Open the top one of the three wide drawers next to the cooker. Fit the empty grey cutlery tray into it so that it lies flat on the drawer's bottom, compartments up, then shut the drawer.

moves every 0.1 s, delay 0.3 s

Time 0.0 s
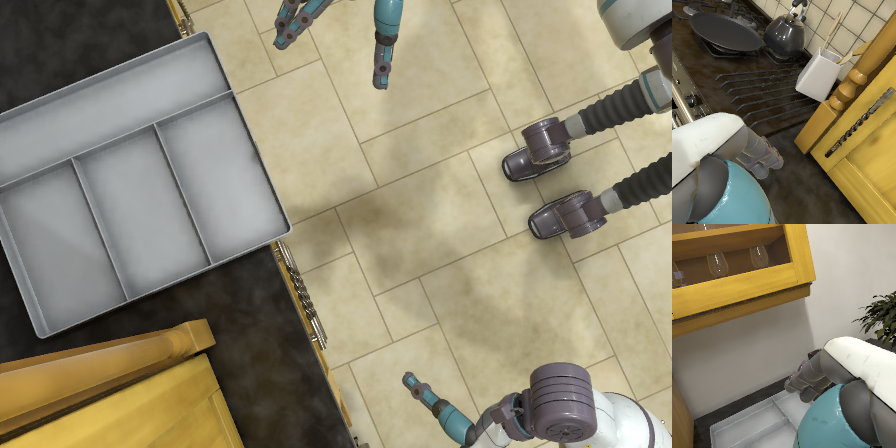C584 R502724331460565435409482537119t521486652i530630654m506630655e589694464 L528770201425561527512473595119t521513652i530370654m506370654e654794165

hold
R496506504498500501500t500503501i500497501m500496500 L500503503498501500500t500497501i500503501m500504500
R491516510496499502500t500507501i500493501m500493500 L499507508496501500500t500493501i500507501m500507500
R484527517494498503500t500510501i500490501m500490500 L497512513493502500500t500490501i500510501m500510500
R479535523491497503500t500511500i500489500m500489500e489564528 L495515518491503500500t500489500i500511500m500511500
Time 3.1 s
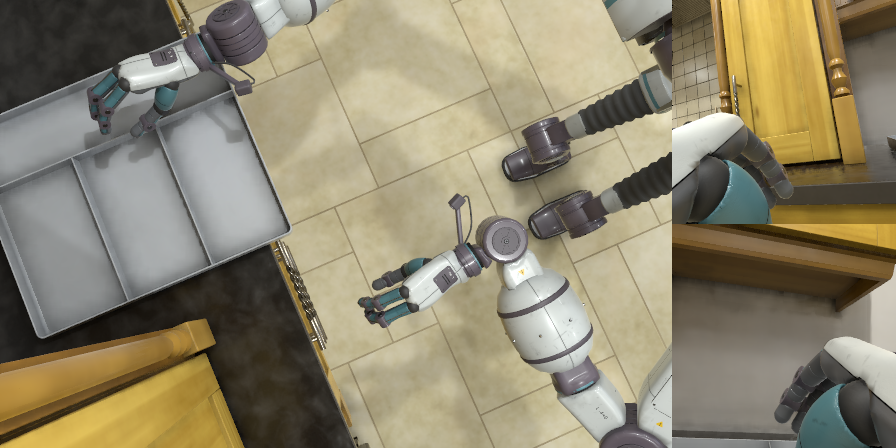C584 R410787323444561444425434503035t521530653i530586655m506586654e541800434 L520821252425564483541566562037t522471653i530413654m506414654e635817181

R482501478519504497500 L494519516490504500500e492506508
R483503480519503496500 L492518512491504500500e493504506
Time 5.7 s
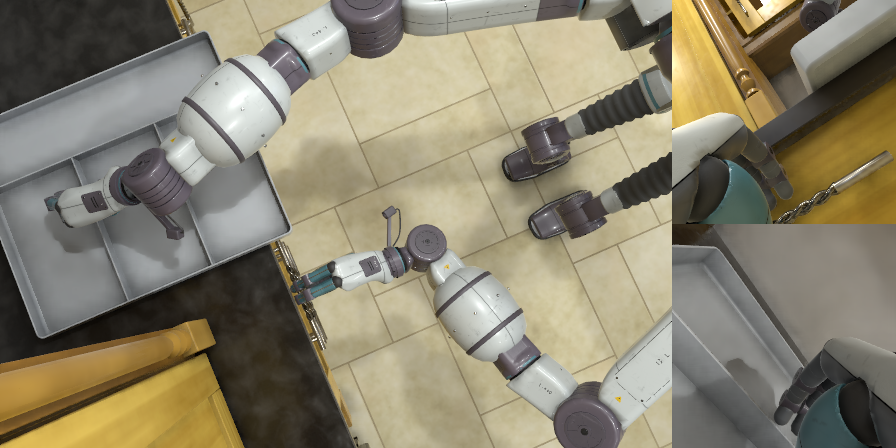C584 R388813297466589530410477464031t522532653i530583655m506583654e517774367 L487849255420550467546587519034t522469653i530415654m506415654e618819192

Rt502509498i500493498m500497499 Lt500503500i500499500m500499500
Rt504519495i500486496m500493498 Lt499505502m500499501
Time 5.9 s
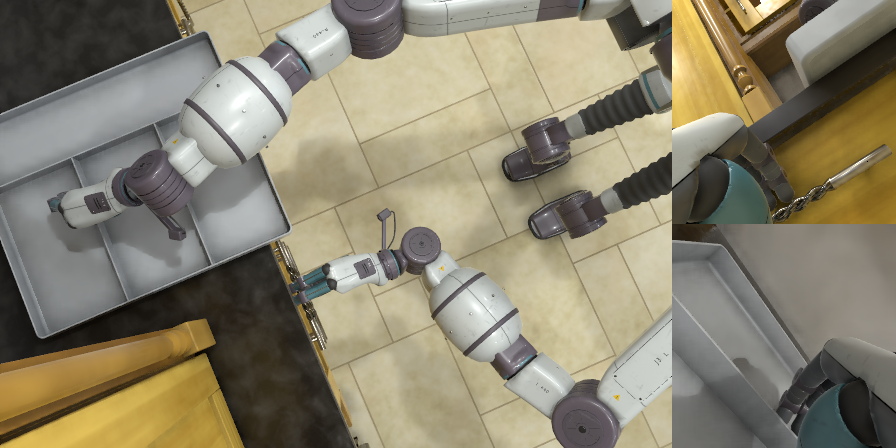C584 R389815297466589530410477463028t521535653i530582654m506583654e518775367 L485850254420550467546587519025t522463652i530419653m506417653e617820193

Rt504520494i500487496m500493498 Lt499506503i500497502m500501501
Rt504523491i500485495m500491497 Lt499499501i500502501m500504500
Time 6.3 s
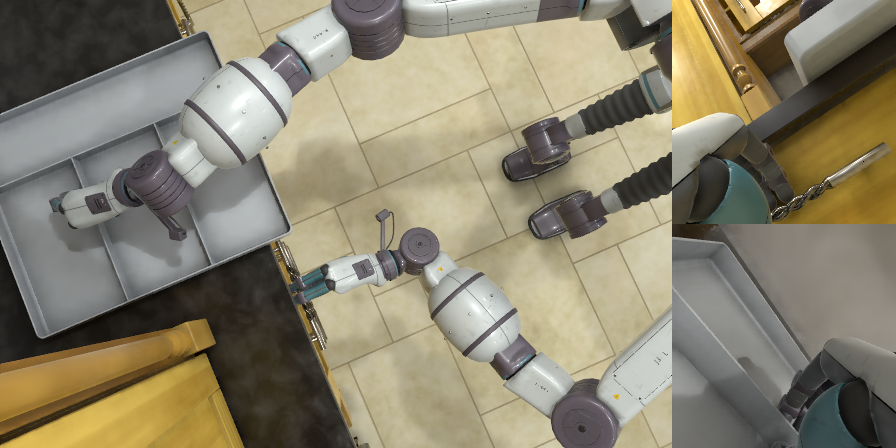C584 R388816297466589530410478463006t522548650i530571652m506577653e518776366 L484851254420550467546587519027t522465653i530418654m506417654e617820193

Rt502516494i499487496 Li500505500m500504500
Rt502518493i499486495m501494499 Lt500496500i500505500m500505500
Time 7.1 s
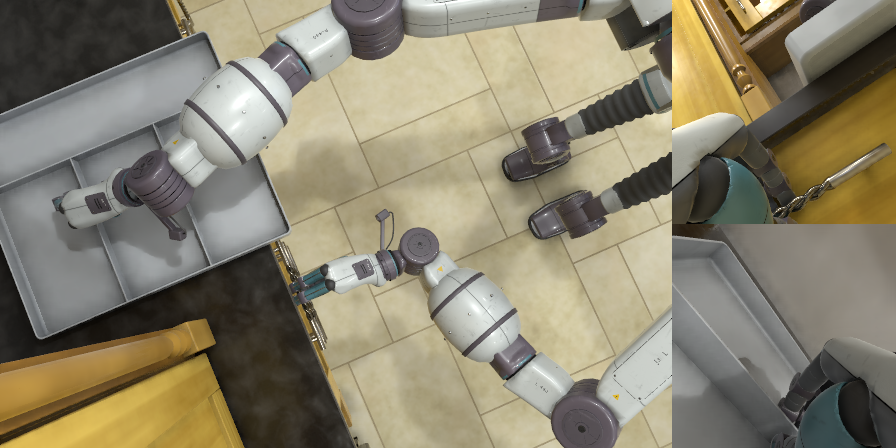C584 R388816297466589530410477464000t523552649i530569652m506572652e518776367 L484850254420550467546587519010t522456653i530426655m506426655e617820193

Lt501490496i500509497m500505498
Lt502478491i500517494m500509497
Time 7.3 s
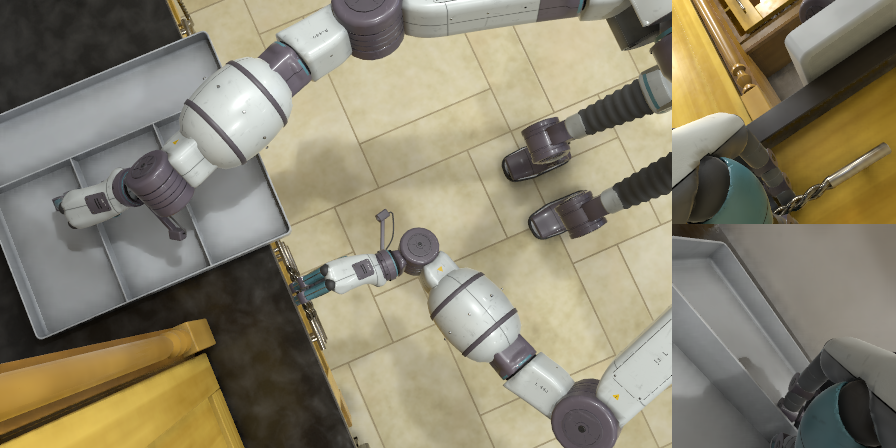C584 R388816297466589530410477463000t523552650i531569653m506572653e518776367 L484851254420550467546587519008t522454654i530426655m506425655e617820193

Lt504468484i499525490m500513495
Li499523490
hold
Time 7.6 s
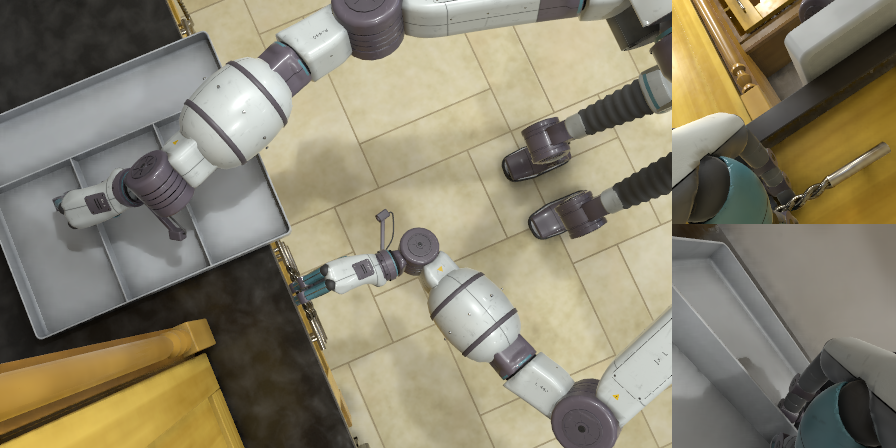C584 R388816297466589530410477463000t522552650i530568653m506571653e518776366 L484851254420550467546587519006t522452654i530426655m506425655e617820193

hold
hold
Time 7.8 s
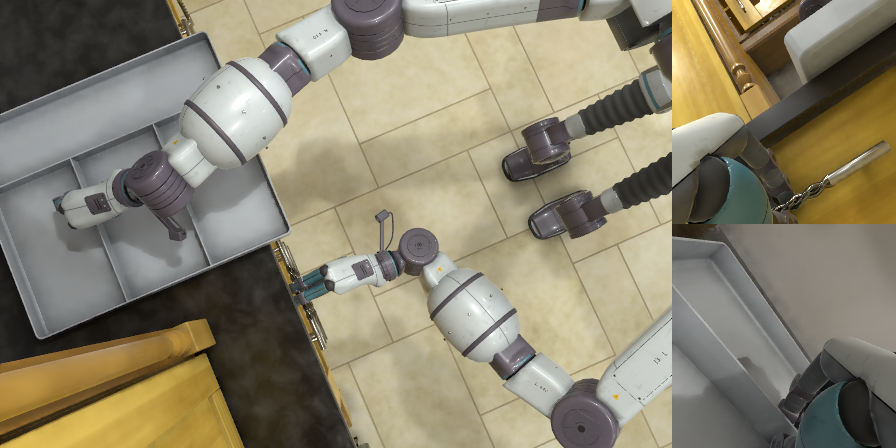C584 R388816297466589530410477463000t522552650i530568653m506571653e518776367 L484851253420550467546587519002t522450653i530428654m506427654e617820193

R504500503503500493500 L507497504e501497497
R509499504506500487500 L513497506
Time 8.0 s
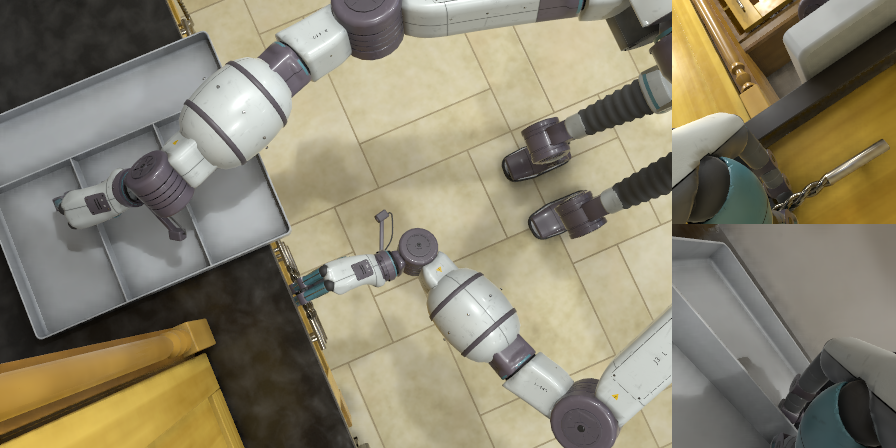C584 R388816297466589530410477463000t522552650i530568653m506571653e518776367 L484851253420550467546587519000t522449652i529429654m505428654e617820193

R517499506507500485500 L521497509
R524499508507500484500 L528497513
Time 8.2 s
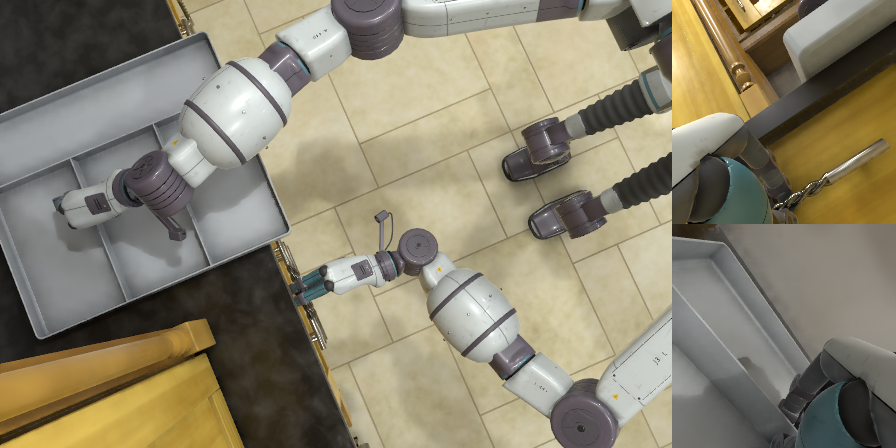C584 R388816297466589530410477463000t522552650i530568653m506571653e518776367 L484851253420550468546587519000t522448652i530429654m505429654e617820193

R528499512507500484500 L534497516e513504495
R530499513507500484500 L538496517e513503494
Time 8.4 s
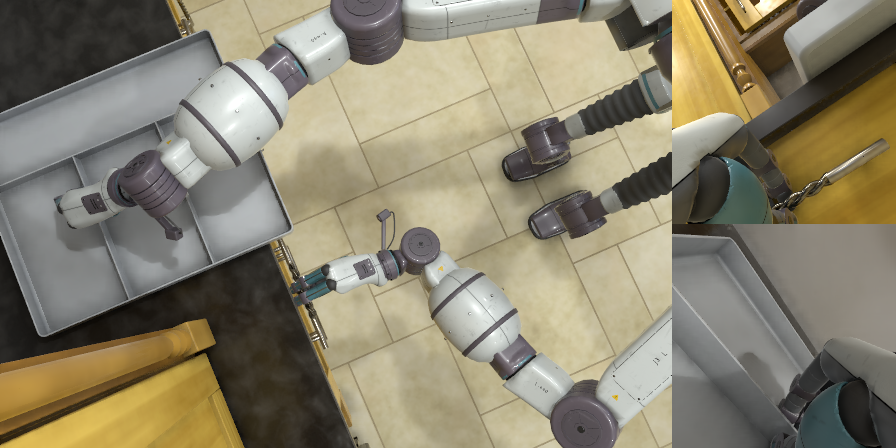C584 R390816298474591533408488463000t522552650i530569653m506571653e518773363 L485851254420550467546587519000t522448652i530429654m505428654e617820193

R532498515507501483500 L542496519e515506495
R534496515507501483500 L546496521e517508496
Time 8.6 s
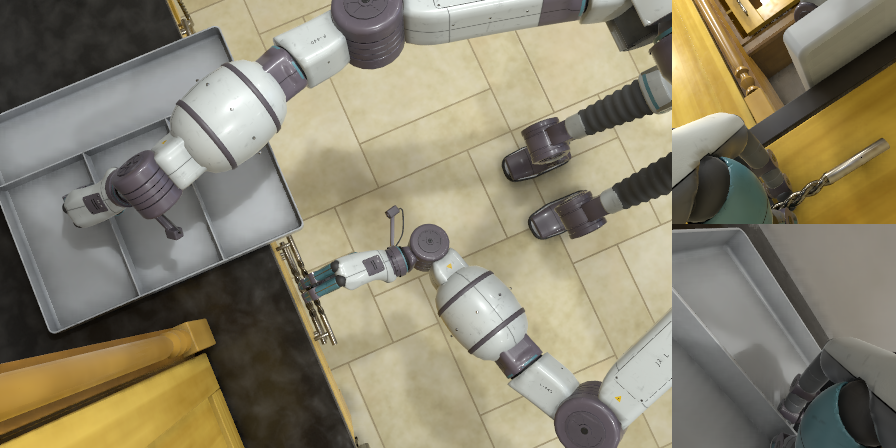C584 R396816300485591538407500462000t522552650i530569653m506570653e517771361 L491851256420550468546586519000t522448652i530429654m505429654e620821192

R535492515508500483500t502526488m500496498 L549496522t502472487e517509498
R535486515507499484500 L550496522e517510499
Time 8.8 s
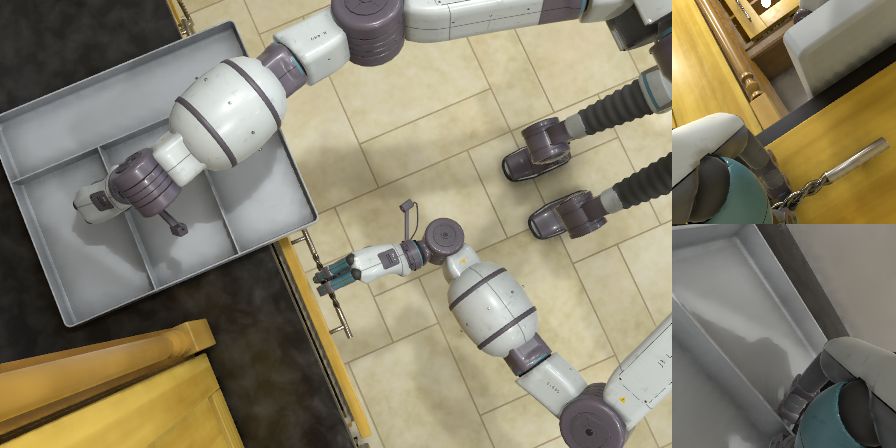C584 R402816303495591542408512462000t523551651i529568653m506568653e517770362 L499852259420550468547586519000t522448651i530430653m505430653e622822191

R537481516505496490500 L551496522e516511500
R539477518502492496500t501529487m500498499e498499546 L551496522e516512502
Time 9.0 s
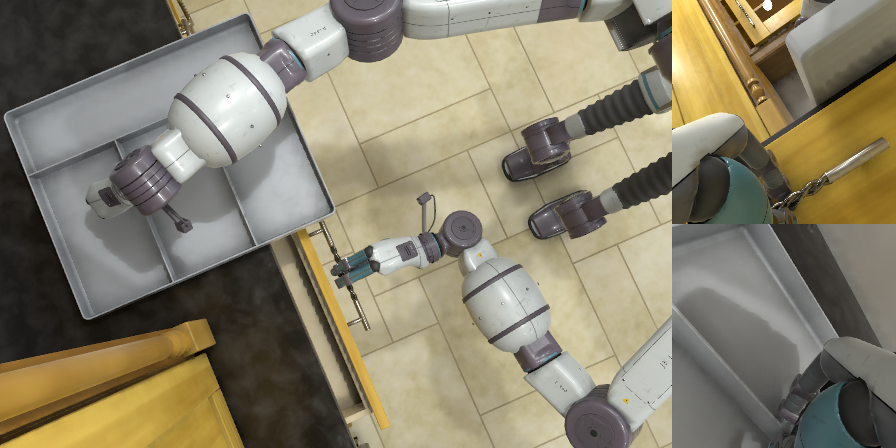C584 R410815306506589546410525464000t523550651i529568653m506567652e517769364 L508852263420550468547586519000t522448651i530430653m505430653e626824190

R541481517501488498500e500502550 L551496523499500500500e515513503
R542485513501486498500e502504545 L551497522e515514504
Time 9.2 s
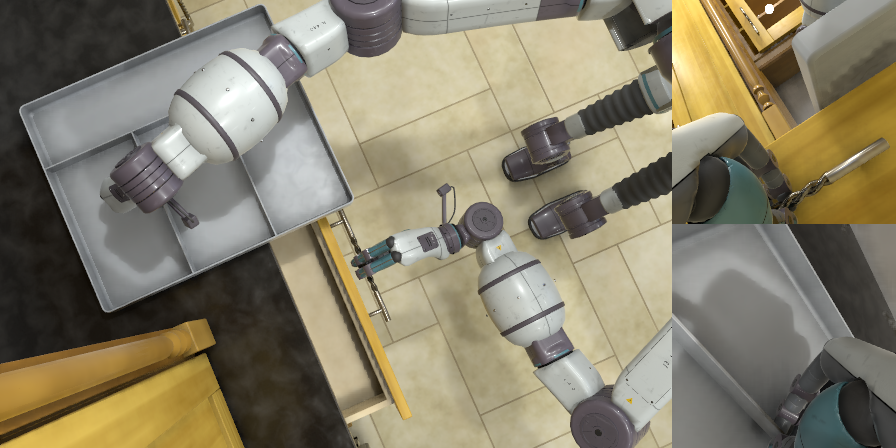C584 R418814309515585550414536464000t524549652i529568653m506567652e517768367 L519851268420550468547586519000t522448651i530430653m505431653e630826190

R543491508501485497500e504506540 L550497521e517517507
R543492507501485497500e505505536 L550497521e528525511
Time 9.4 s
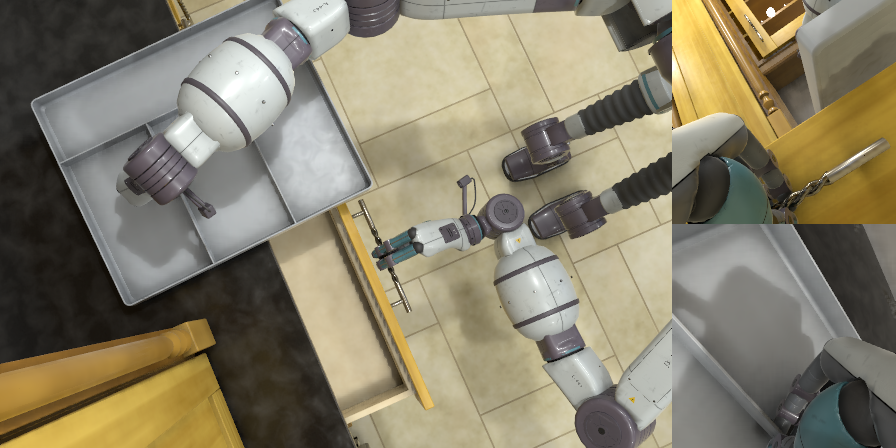C584 R426810313514584552417539459000t524549652i529568653m506566652e517769378 L530851272420550468547586519000t522448652i530431653m505431653e633829190

R545495507501485498500e506505534 L549497521e539531515
R546494506500484498500e507504531 L548497520e540529516
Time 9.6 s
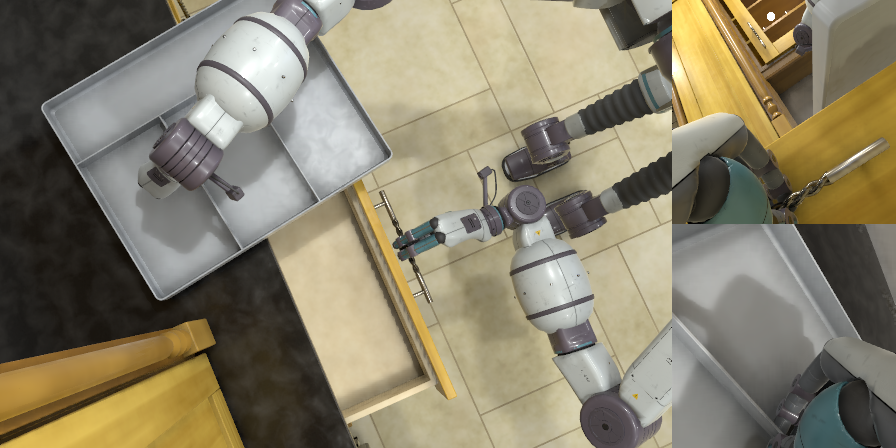C584 R435808316508584554422539451000t524549652i530568653m506567652e517771389 L540851276420550468547586518000t522448652i530431653m505431653e637832191

R545493501500484498500t499529486m500499500e506503525 L543497518e535523515
R544495496501484498500e505502518 L539497516e535521515
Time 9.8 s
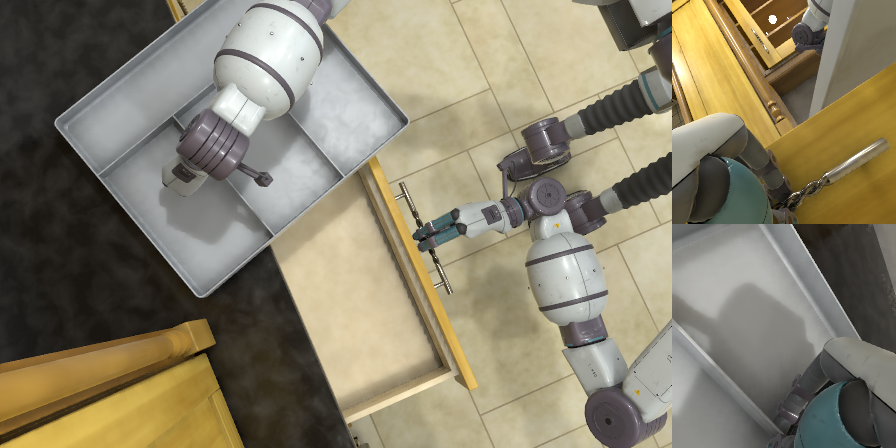C584 R444807317502584555429539442000t524549652i530568653m506567652e519772398 L551851281420550468547586518000t522448652i530431653m505431653e642837193

R544496490501484498500e503501511 L534497513e529517513
R544496486501485498500e502501506 L529497511e521511509
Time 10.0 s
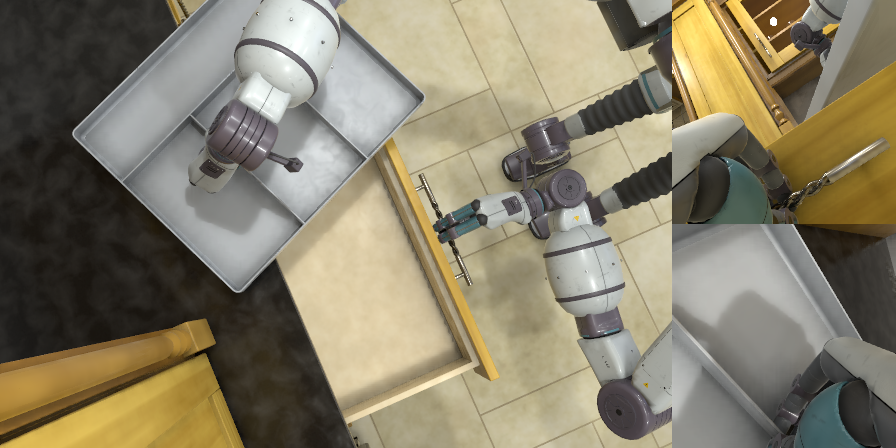C584 R454806318495584554436539433000t524549652i530568653m506567652e521773406 L561851285420551468547586519000t522449652i530431653m505431653e651843196

R544496484501485499500e501501503 L523497509e521509509
R544496484501484499500 L518498507e525510510
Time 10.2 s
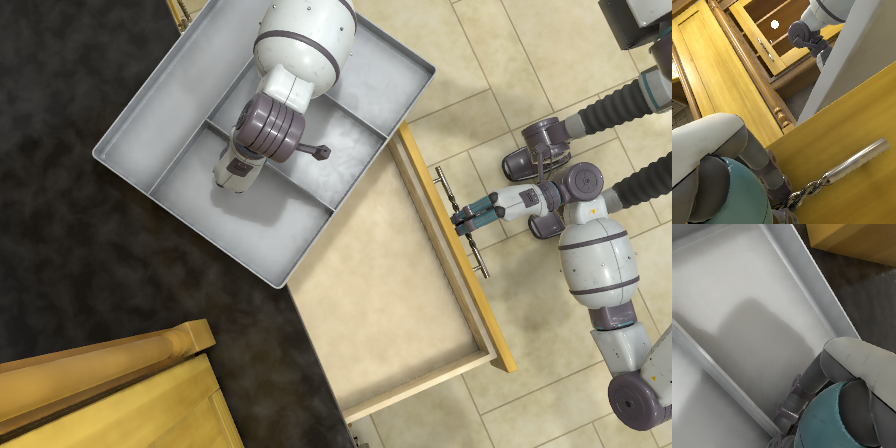C584 R463806318488584553445539426000t524549652i530568653m506567652e523774411 L569851288420550468547586519000t522449652i530431653m505432653e658848199

R545496484501484499500 L514497505e519507507
R545496484501484499500 L510497503
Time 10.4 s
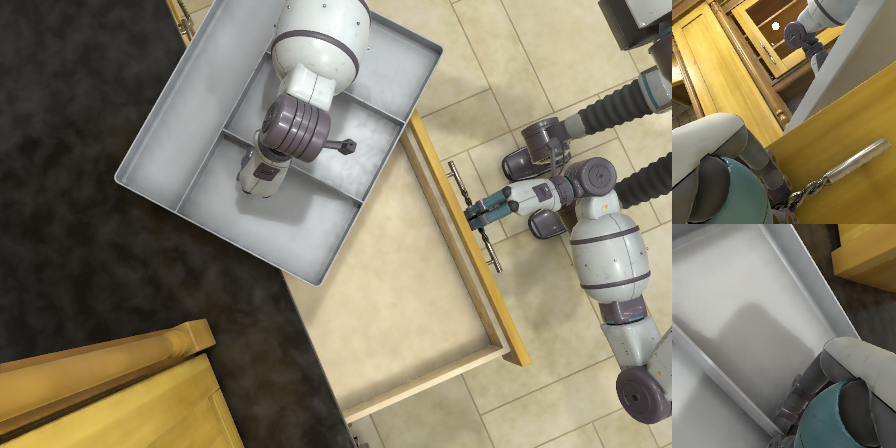C584 R472806315482584552455540420000t524549652i530568653m506567652e523775413 L575851290420550468547586519000t522449652i530432653m505432653e663851201

R544496482501484498500 Lt503470486i499518492
R544496479501484498500 L506497501
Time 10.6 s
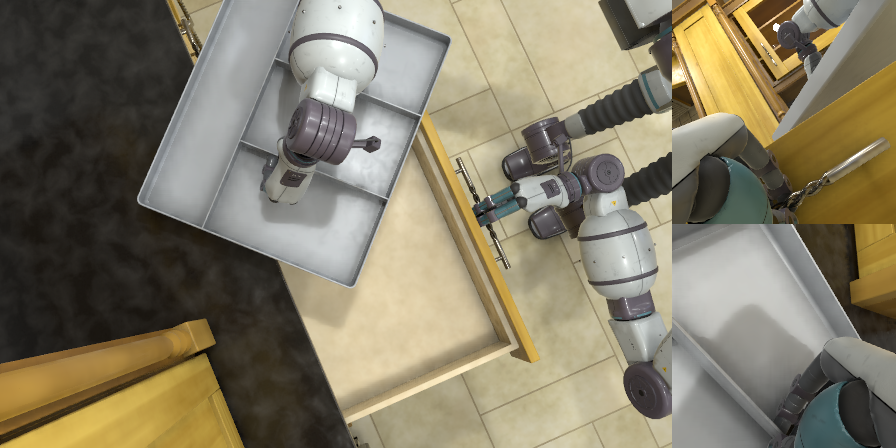C584 R481806311476584549465540415000t524549652i530568653m506567652e524775414 L578851292420550467547586519000t522448652i530432653m505432653e668853204

R543496472501485498500
R542496466501486498500e492500471
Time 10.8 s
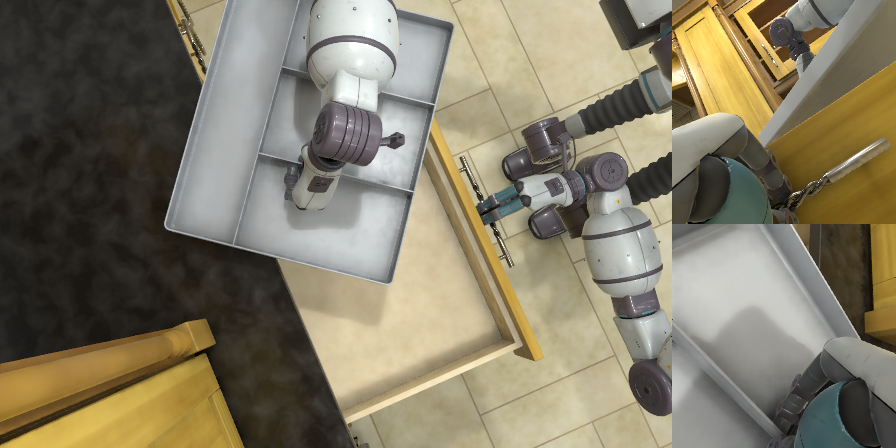C584 R490806308470584546475540412000t524549652i530568653m506567652e524776414 L580851292420550467546587519000t522449652i530432653m505432653e670853204

R540496461501486498500e491499465
R540496460501486498500e492501460
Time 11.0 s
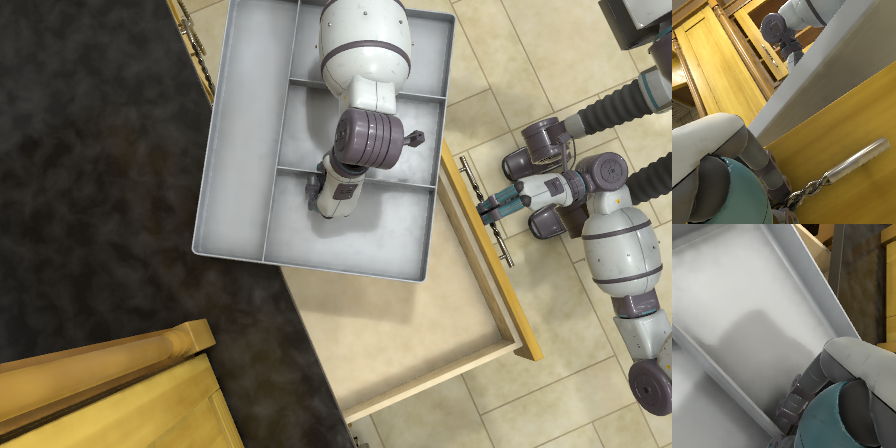C584 R499806303466584542487540409000t524549652i530568653m506567652e524777412 L580851292420550467546587519000t522448652i529431653m505432653e670854204

R539496460501486497500t498529486m500499500e493502458
R539496461501487497500e494500458
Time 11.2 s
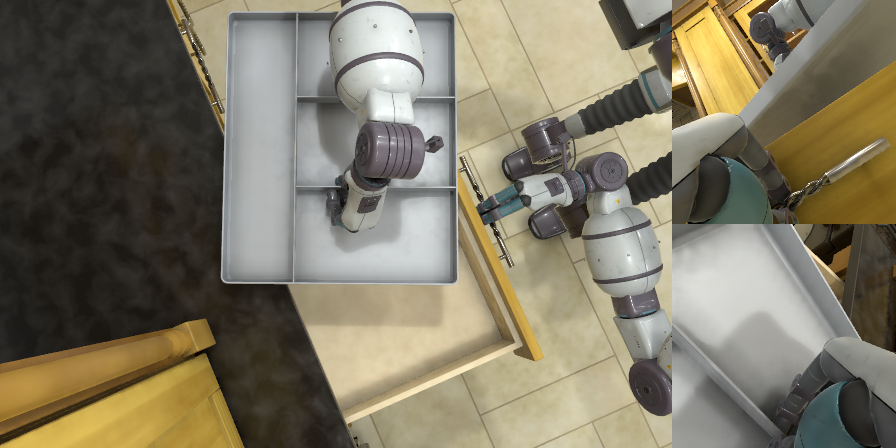C584 R507806296462584538497540408000t524549652i530568653m506567652e522777407 L580851292420550467546587519000t522448652i529431653m505432653e670853204

R539497463502487497500e495499459
R539497464502488496500
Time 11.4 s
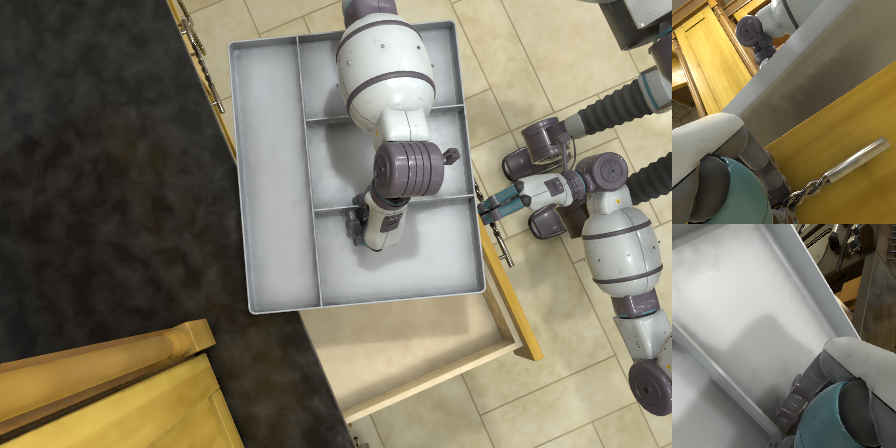C584 R515806287460585534507540409000t524549652i530568653m506567652e520778399 L580851292420550467547587519000t522448652i529431653m505431653e670853204

R539498465503489494500
R539499467503491493500
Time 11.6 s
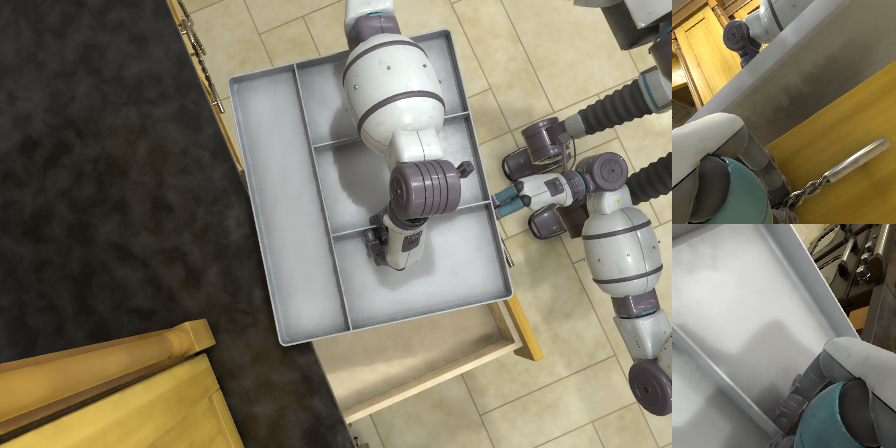C584 R523806278459586530518540410000t523549652i530568653m506568653e519778390 L580851292420550467547587519000t522448652i529431653m505431653e670854204

R533499473503493494500
R525498480503495496500
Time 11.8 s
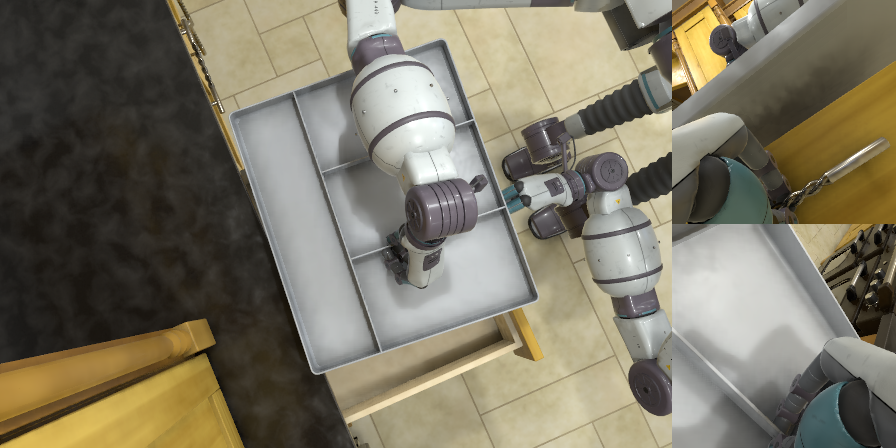C584 R528805272458587527525540412000t523549652i530568653m506568653e518779381 L580851292420550467547587519000t522448652i529431653m505431653e670854204

R514498490502497498500
R506498497
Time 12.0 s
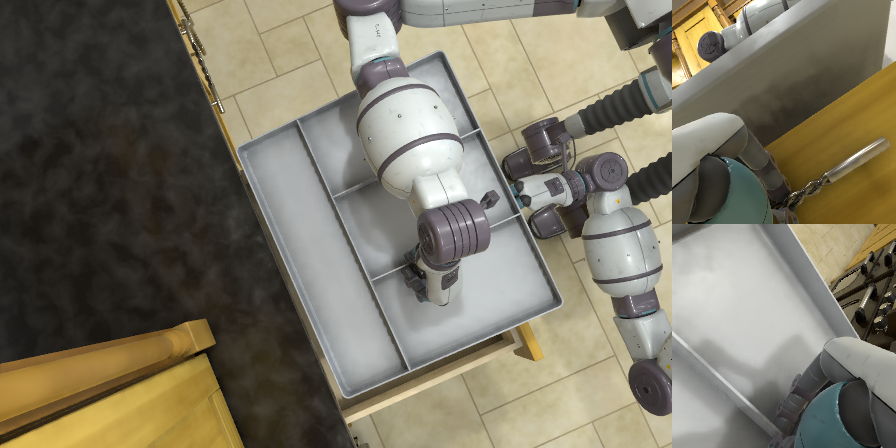C584 R538806262462589525536539415000t523549652i530568653m506568653e518780372 L580851292420550467547587519000t522448652i529431653m505431653e670854204

hold
hold
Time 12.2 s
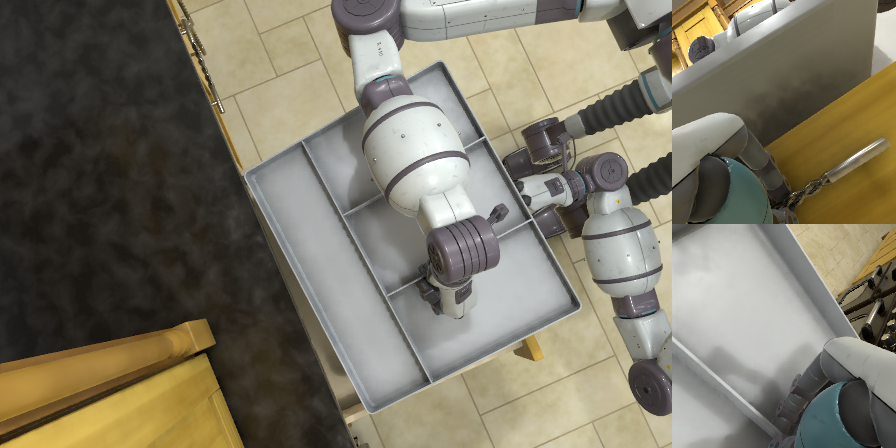C584 R543806258463590525540539417000t523549652i530568653m506568653e518780365 L580851292420550467547587519000t522448652i529431653m505431653e670854204

hold
hold
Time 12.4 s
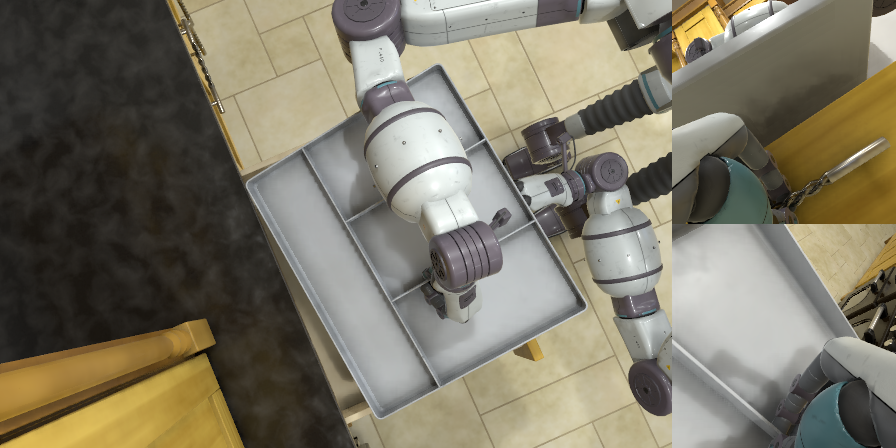C584 R545806257464590525542539418000t523549652i530568653m506569653e519781364 L580851292420550467547587519000t522448652i529431653m505431653e670854204

R503496501502500501500
hold
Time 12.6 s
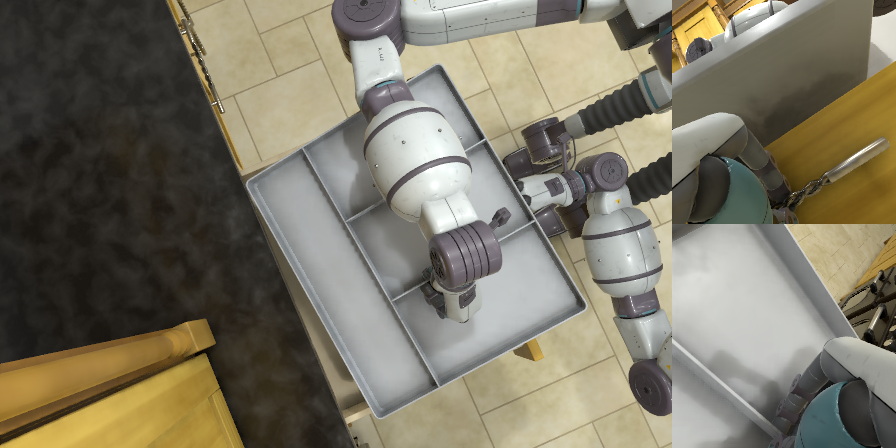C584 R545806257465590525542539418000t523549652i530568653m506569653e519781364 L580851292420550467547587519000t522448652i529431653m505431653e670854204

hold
R503497500
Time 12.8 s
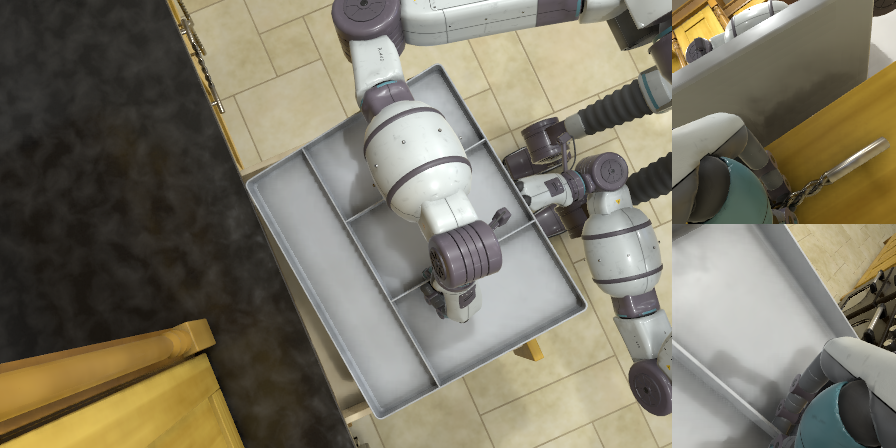C584 R545806257465590525542539418000t523549652i530568653m506569653e519781364 L580851292420550467547587519000t522448652i529431653m505431653e670854204

hold
R502498500
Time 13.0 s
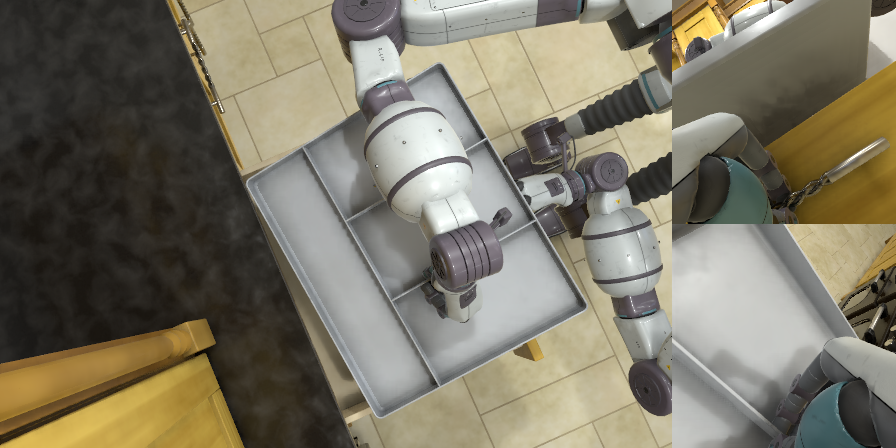C584 R545806257464590525542539418000t523549652i530568653m506569653e519780364 L580851292420550467547587519000t522448652i529431653m505431653e670854204

R501501499502502501500t498530485
R500504498502504500500
R499507497502506499500
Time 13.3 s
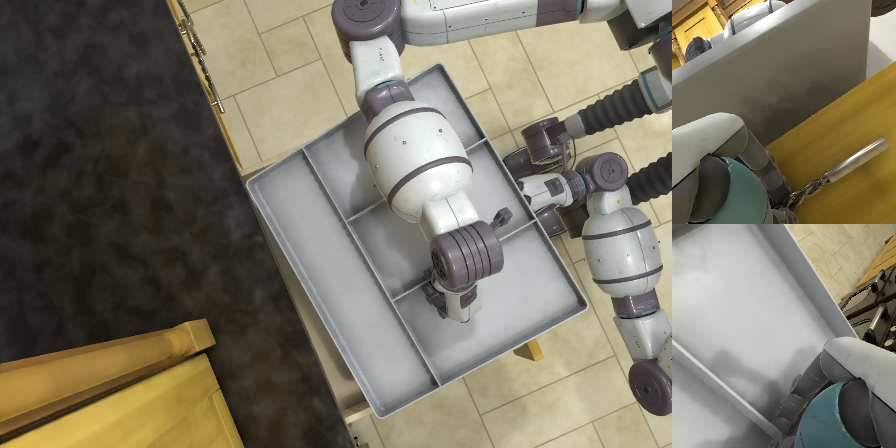C584 R545806257464590525542539418000t523549652i530568653m506569653e519780364 L580851292420550467547587519000t522448652i529431653m505431653e670854204

R498511497502507499500
R497519497502506499500e501509502
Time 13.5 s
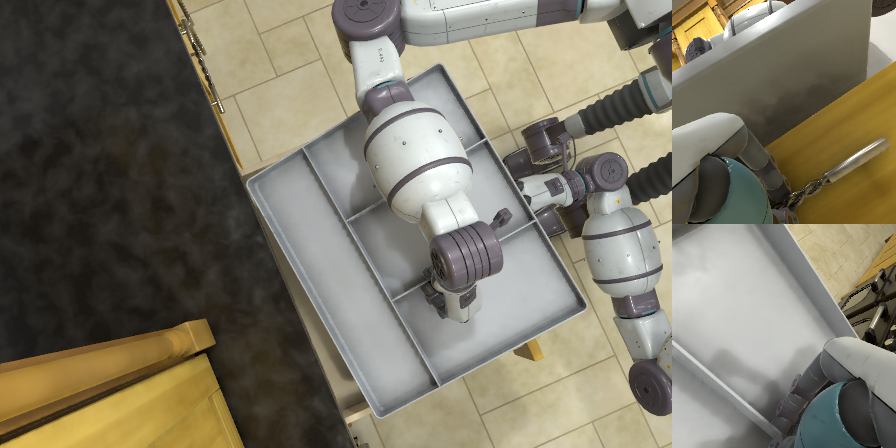C584 R545806257465590525542539418000t523549652i530568653m506569653e519781364 L580851292420550467547587519000t522448652i529431653m505431653e670854204

R497526497503503498500e502512502
R497530497e503515503
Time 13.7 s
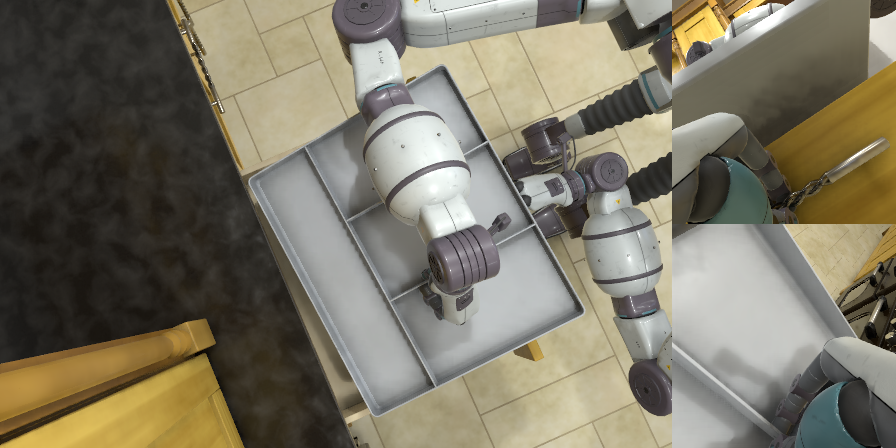C584 R544808256467590528538540417000t522549652i530568653m506569653e519782363 L580851292420550467547587519000t522448652i529431653m505431653e670854204

R495529496e503515504
R489524494e502511503
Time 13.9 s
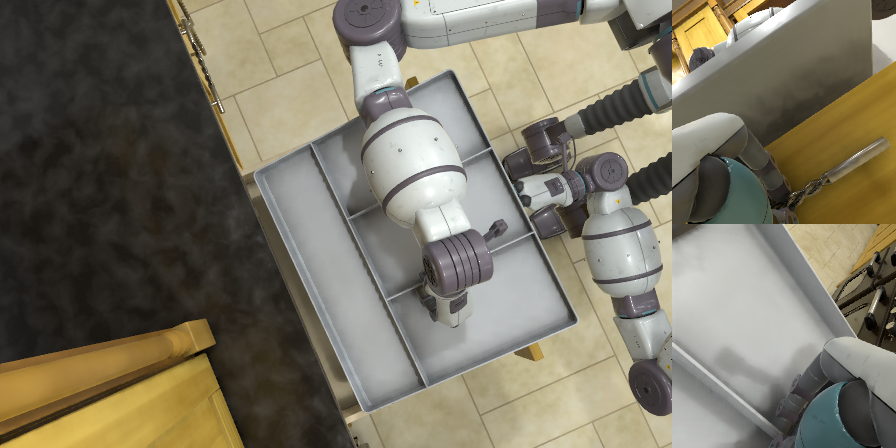C584 R543813256470591530535540415000t522549652i530568653m506569653e519784364 L580851292420550467547587519000t522448652i529431653m505431653e670854204

R482517491e501506500
R476512489e501503497
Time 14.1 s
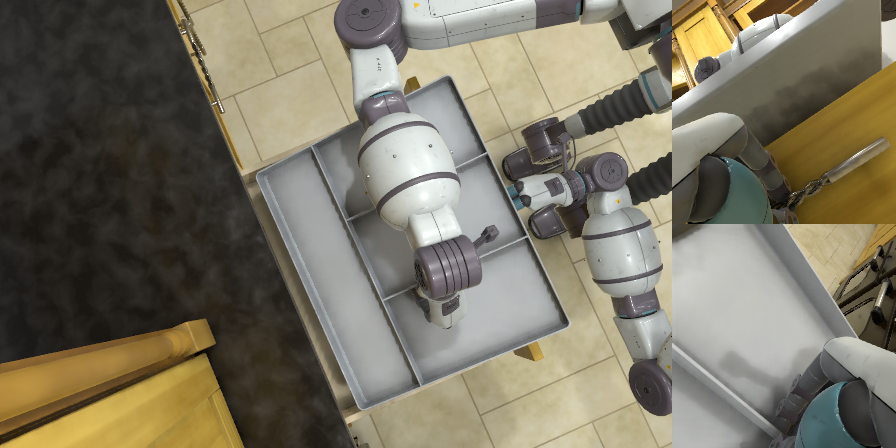C584 R542820255472591532535540415000t522549652i530568653m506569653e520787364 L580851292420550467547587519000t522448652i529431653m505431653e670853204

R474510488e501501495
R473510488501500502500e500500495
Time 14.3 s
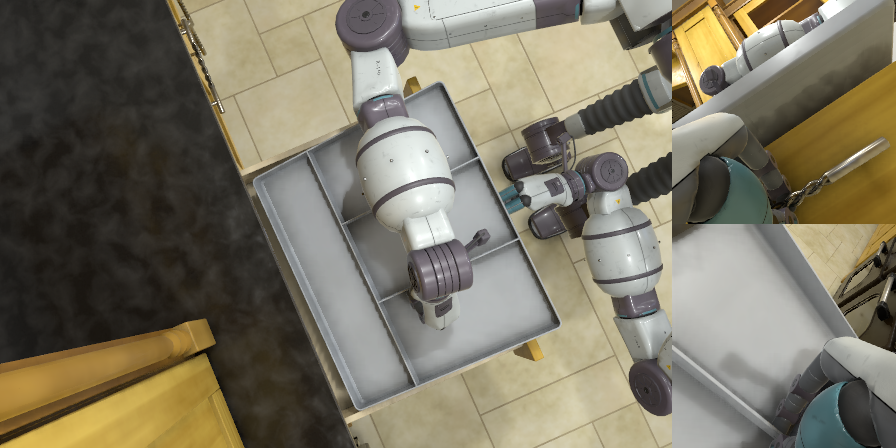C584 R540826254472591531535540415000t522549652i530568653m506569653e521790365 L580851292420550467547587519000t522448652i529431653m505431653e670853204

R475512488500500503500e501501495
R478515489500500504500e502504497
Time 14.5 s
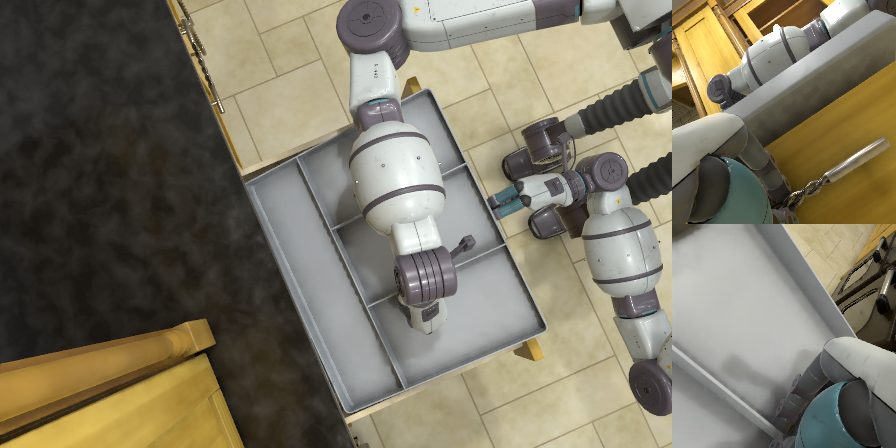C584 R536829252472591531535540415000t522549652i530568653m506569653e521791364 L580851292420550467547587519000t522448652i529431653m505431653e670853204

R484518491499499505500e502505499
R493520495498499507500e502508504
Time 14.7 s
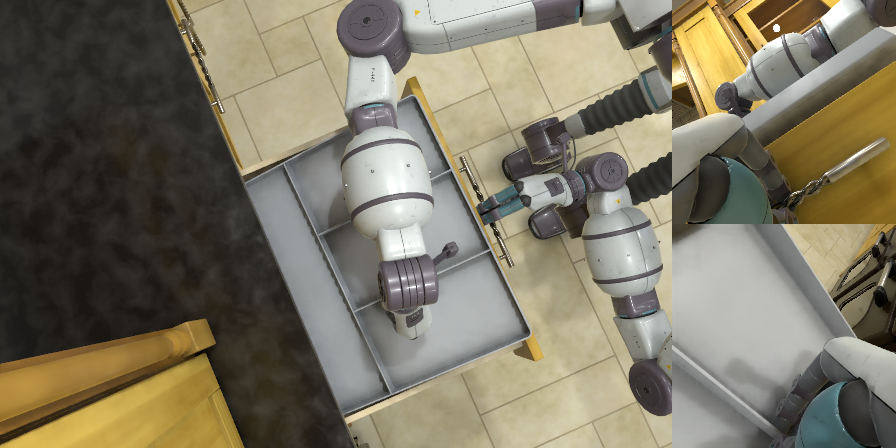C584 R529832250472591532535540415000t522549652i530568653m506569653e521792363 L580851292420550467547587519000t522448652i529431653m505431653e670854204

R501520499498500509500e502509508
R506520501497500510500e502510509
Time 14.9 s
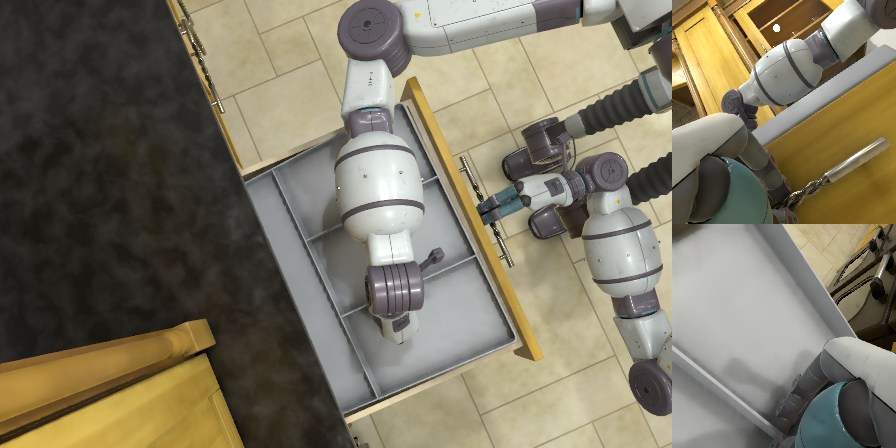C584 R522836247470590531534540415000t522549652i530568653m506569653e522793362 L580851292420550467547587519000t522448652i529431653m505431653e670853204

R507519502497499510500e502510510
R507518502498500509500e502510509
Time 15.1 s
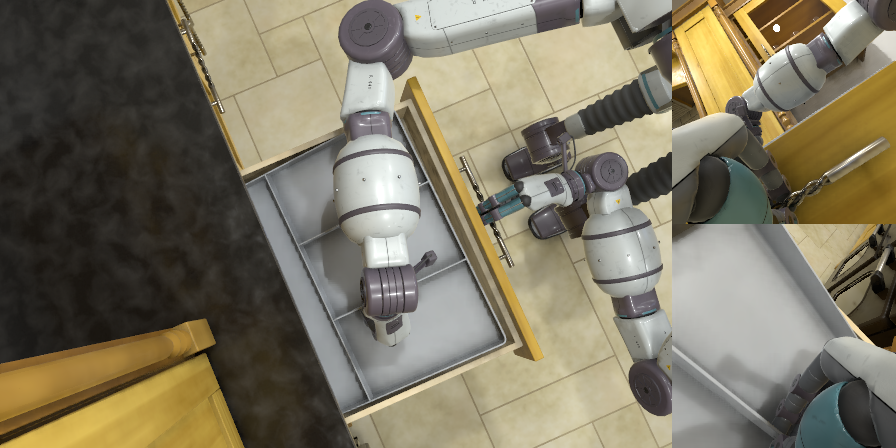C584 R519841246466590529532540414000t522549652i530568653m506569653e523795362 L580851292420550467547587519000t522448652i529431653m505431653e670853204

R506517502498500507500e503510508
R505513501496500504500i500483493e503511512
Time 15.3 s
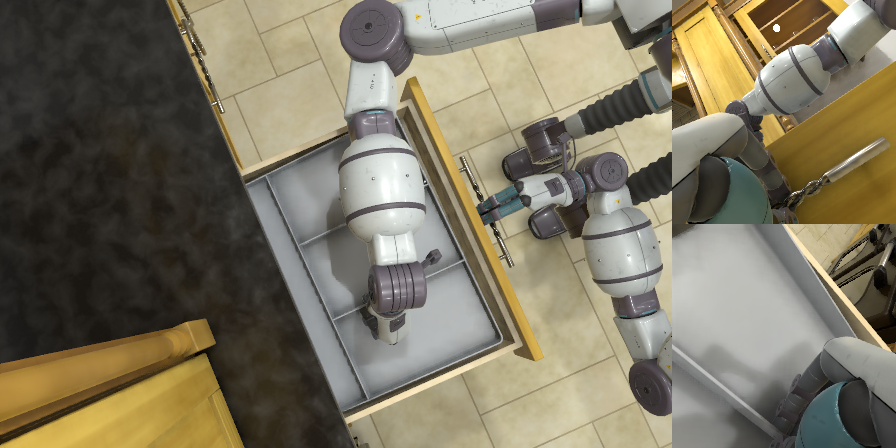C584 R519845246462588527530540413000t522549652i530568653m506569653e523797364 L580851292420550467547587519000t522448652i529431653m505431653e670853204

R503509501493500500500e503511518
R503508502491500498500e504513522
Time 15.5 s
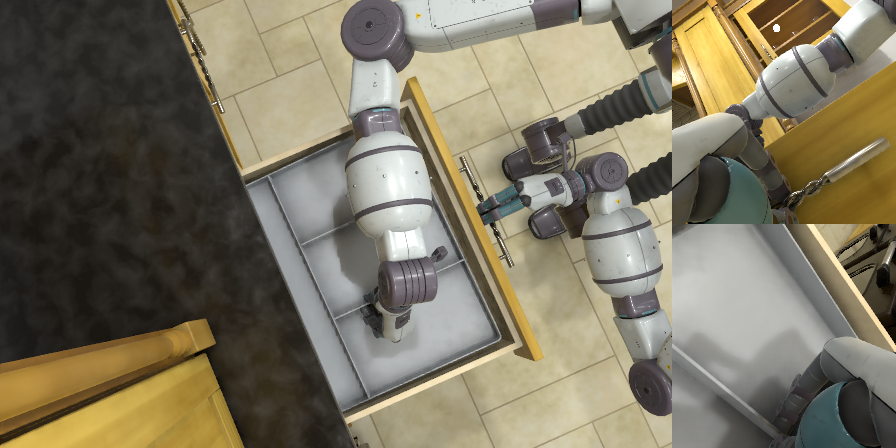C584 R520851246455586525527539412000t522549652i530568653m506569653e524800366 L580851292420550467547587519000t522448652i529431653m505431653e670854204

R501505503491500498500e504512522
R502502502495500498500e502507514
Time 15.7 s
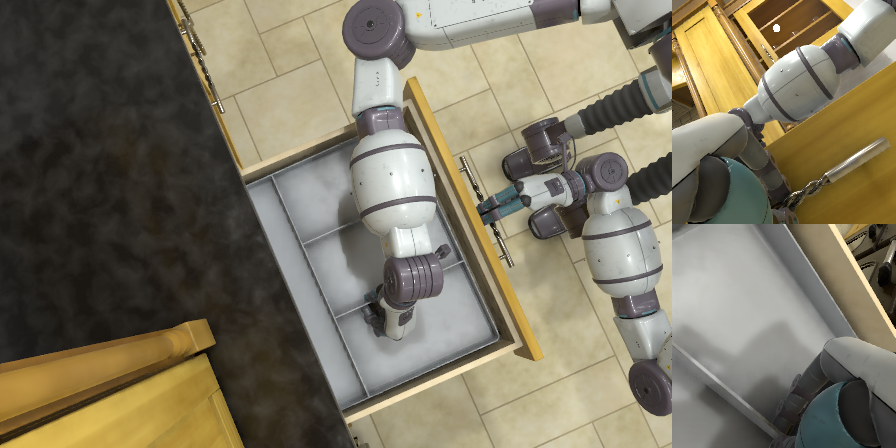C584 R520855246452585521526537411000t522549652i530568653m506569653e525802368 L580851292420550467547587519000t522448652i529431653m505431653e670854204

hold
hold
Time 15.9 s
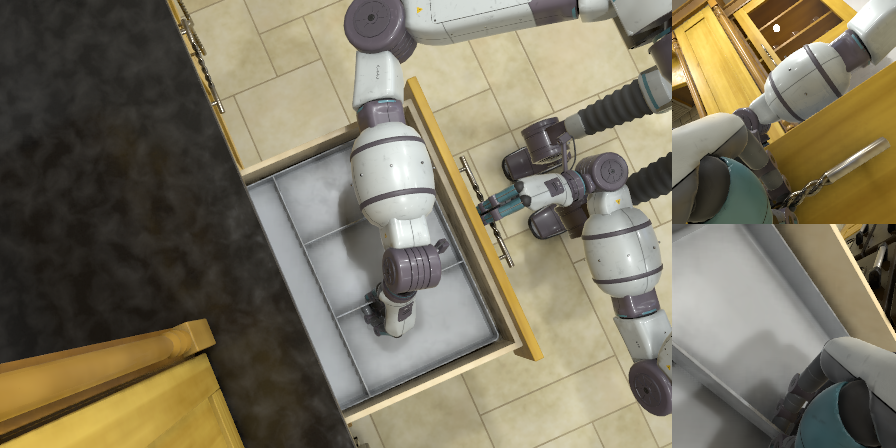C584 R521857246453587515526530408000t523550651i531568653m506569653e526805373 L580851292420550467547587519000t522448652i529431653m505431653e670853204

R501498500501500501500
hold
